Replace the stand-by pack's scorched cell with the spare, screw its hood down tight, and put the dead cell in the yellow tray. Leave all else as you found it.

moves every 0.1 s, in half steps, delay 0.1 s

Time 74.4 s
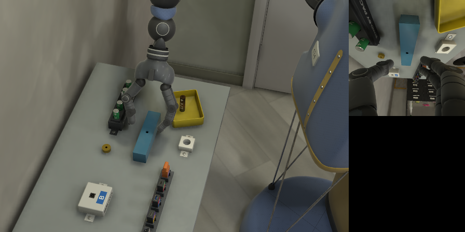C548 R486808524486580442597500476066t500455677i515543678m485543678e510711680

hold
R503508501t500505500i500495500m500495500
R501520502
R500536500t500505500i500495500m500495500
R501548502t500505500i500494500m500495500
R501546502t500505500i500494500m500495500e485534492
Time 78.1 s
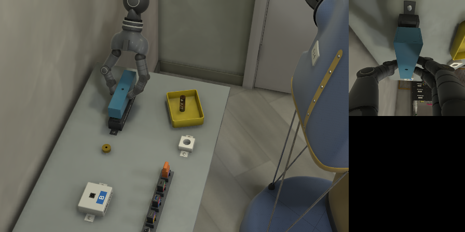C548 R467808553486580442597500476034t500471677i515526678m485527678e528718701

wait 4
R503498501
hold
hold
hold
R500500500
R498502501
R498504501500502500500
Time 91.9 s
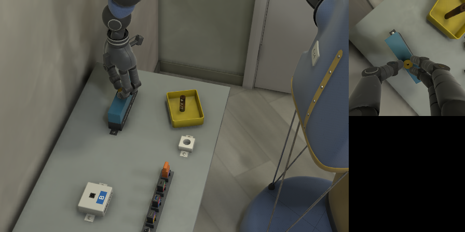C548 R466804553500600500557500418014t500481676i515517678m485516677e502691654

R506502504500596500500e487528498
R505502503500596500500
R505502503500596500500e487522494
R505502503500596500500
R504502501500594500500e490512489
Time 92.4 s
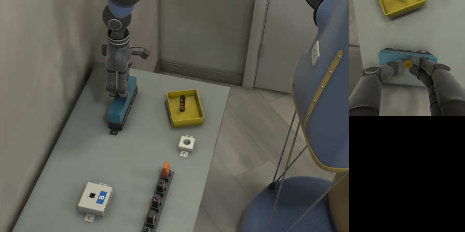C548 R466804553500600500472500404014t500481676i515518678m485517677e501695656

R504502501500594500500e494504487
R504502501500594500500
R504502501500584500500e492504488
R503502501500564500500e494498487
R503502501500548500500
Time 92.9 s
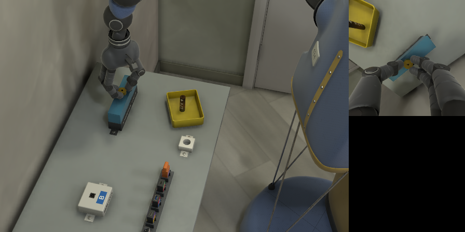C548 R467804553500600500413500451014t500481676i515518678m485517677e501696656

R503502501500542500500
R503502501500542500500e482540497
R501502502500536500500e476566504
R501502504500520500500
hold
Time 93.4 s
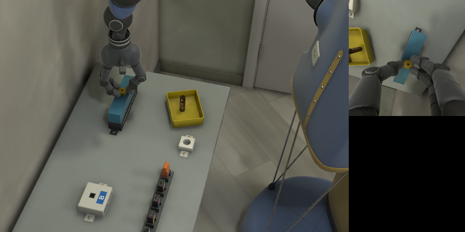C548 R467804553500600500400500495014t500481676i515518678m485516677e499702657

hold
R501500502t500508497i500492497m500496499
Rt500503499i500497499m500498500
R501498502t500499500i500501500m500501500
R501496502500494500500t500498500i500502500m500502500e496494489
R501496502498464501500t500497500i500503500m500503500e502478487
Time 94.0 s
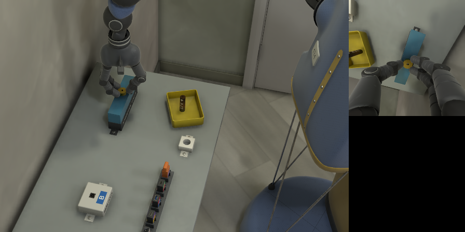C548 R466804553500600500400500498015t500480676i515518678m485517678e498703657

R501496502498430501500t500497500i500504500m500504500
R503498501500412500500t500493500i500508500m500508500e498488486
R503500501500406500500t500494500m500508500
R502500499500406500500t500496500e498488486
R503500501500406500500
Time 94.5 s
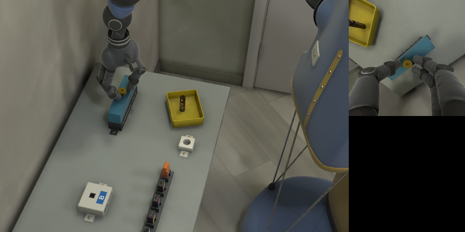C548 R466804553500600500419500441030t500472676i515526678m485525677e500698656

R503498503500406500500e498488488
R503498501498404501500
R501500502498404501500e498490486
R501500502500404500500
R503498501500402500500e498486482
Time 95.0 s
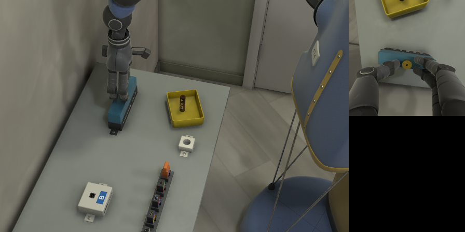C548 R466804553500600500494500400034t500471676i515527678m485527678e501693655

R503498501500400500500
R503498503498400501500
R501500504498400501500e499488485
R501500502501400502500
R502498499501400502500
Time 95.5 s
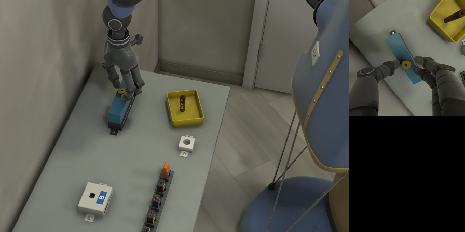C548 R466804553501600500575499434034t500471676i515527678m485527678e503689653

R503500501500400500500e497488484
R501498504500400500500
R503498503500400500500e500484481
R503500501498400501500
R501500502498402501500e500486481
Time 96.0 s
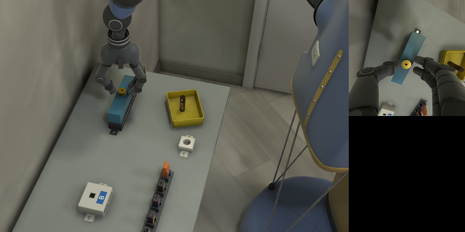C548 R466804553500600501598500520034t500471676i515527678m485527678e504683651

R501498502500406500500e493498485
R503498501500406500500
R503500501500404500500
R503500503498402501500
R503500501498400501500e500486481
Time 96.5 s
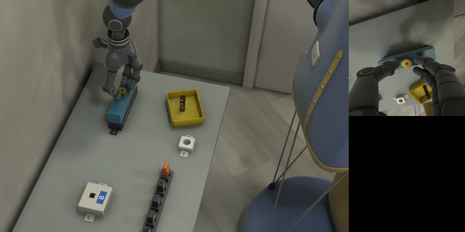C548 R466804553500600501546499589034t500471676i515527678m485527678e506680649

R501498502500400500500
R503498501501400502500
R503500501498398501500e500486479
R501500504500400500500
R503498501500400500500
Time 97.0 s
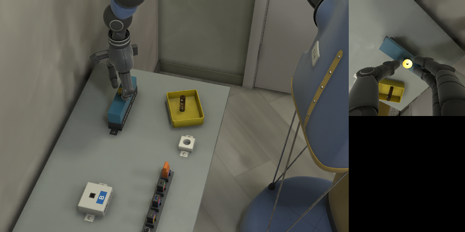C548 R466804553500600500456500590034t500471676i515527678m485527678e508674647

R503498501500400500500
R503498501498400501500e503482476
R503500503498412501500
R503500501500448500500
hold
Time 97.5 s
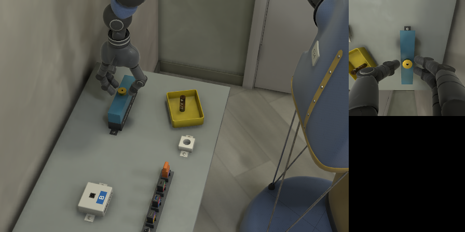C548 R466804552500600500403500523034t500471676i515527678m485527678e511668643

R501500502
hold
Rt500505500i500494499m500496500
R503502501
R501504502t500505500i500495500
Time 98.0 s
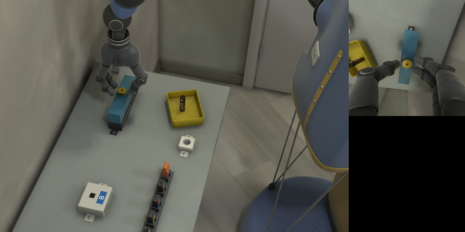C548 R466804553500600500401500516032t500472676i515526678m485527678e511667643

Rt500505500i500496500m500496500
Rt500505500i500496500
Rt500499500i500495500m500496500
Rm500496501
Ri500496500m500496500
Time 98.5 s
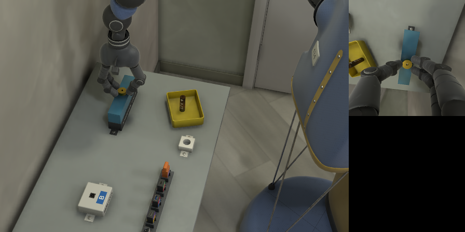C548 R466804553500600500401500516020t500477677i515519678m485521678e511667643

Ri500495500m500496500
Ri500495500m500495500
R503500503498512501500i500501500m500495500
R503500503500548500500m500499500
R503500503500580500500t500504499i500496499m500498499e481526500
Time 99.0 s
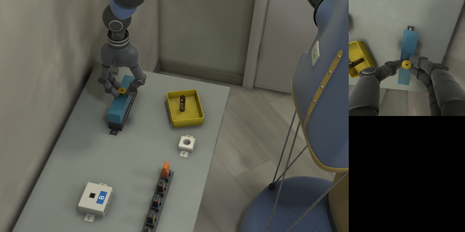C548 R466804553500600500401500517018t500475677i515515679m485516678e511668643

R503500501500596500500t500507498i500492498m500495498
R503500501500600500500t500510497i500491497m500492497
R503500503500598500500e481530500
R503500501500598500500i500492497
R503500503500598500500
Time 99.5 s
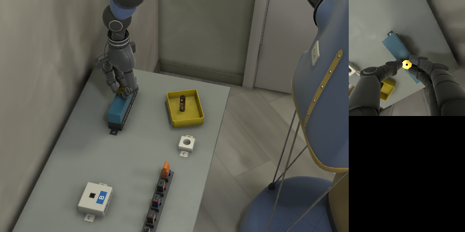C548 R466804553500600500448500585015t500478676i515514678m485515678e508674647

R503500501500598500500e483528499
R503500501500600500500
R503500501500600500500
R503500501500598500500e482528497
R503500501500598500500
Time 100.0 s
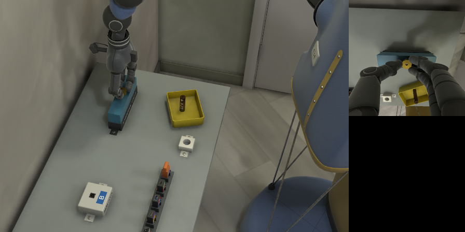C548 R466805553500600500536500593014t500477676i515514678m485515678e506680650

R503500501500600500500
R503500501500598500500e484526497
R503500503500598500500
R503500501500600500500
R503500501500598500500e485524494
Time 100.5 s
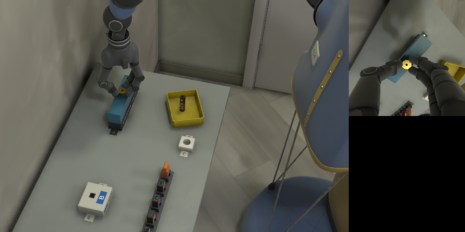C548 R466804553500600500596500529014t500477676i515514678m485515678e504685652

R503500501500598500500
R503500501500598500500
R501500504499600498500e486526496
R501500504499600498500
R503500503500600500500
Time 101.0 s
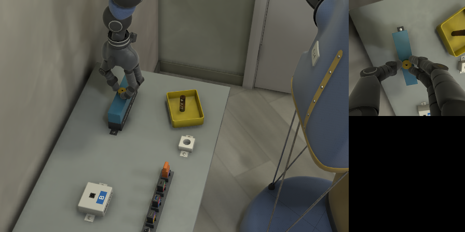C548 R466805553500600500582500442014t500478676i515514678m485515678e502691653

R503500503500598500500e486526496
R503500503500598500500
R503500503500598500500e489518493
R503500503500598500500
R503500503500598500500e494502487
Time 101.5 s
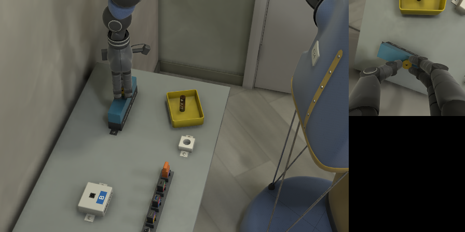C548 R466805552500600500513500401014t500478676i515514678m485515678e501695655

R503502503500594500500e497488484
R503500503500592500500
R503500503500594500500e491512490
R503502503500598500500
R503500503500598500500
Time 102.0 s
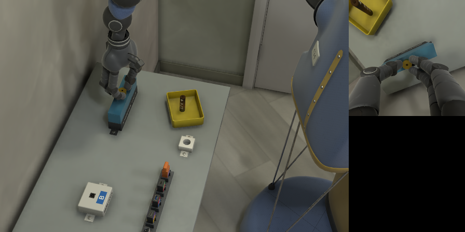C548 R466805552500600500426500433014t500478676i515514678m485515678e501695655

R503500503500592500500e487522494
R503500503500558500500
R503500503500522500500
hold
hold
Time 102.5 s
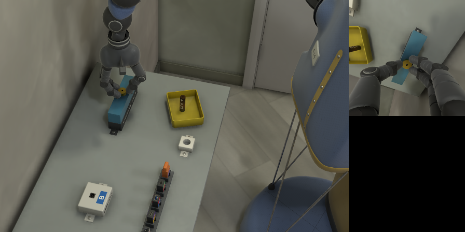C548 R466805552500600500401500490014t500478676i515514678m485515678e500698656

Rt500506498i500494498m500495498e496496487
R503498503t500502499i500498499m500498499e499484485
R503496503t500499500i500501500m500501500e501480483
R503494503500492500500t500498500i500502500m500502500e501482483
R503494501500458500500t500497500i500503500m500503500e499484484
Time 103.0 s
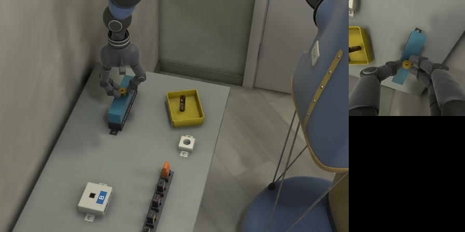C548 R466804553500600500401500490016t500477676i515516678m485516678e501694655

R503496501500422500500t500496500i500503500m500504500
R503500501500404500500t500493500i500511499m500510500e497488484
R503500501500400500500t500497500i500509500
R501498502500400500500i500507500e499486484
R501498502498402501500
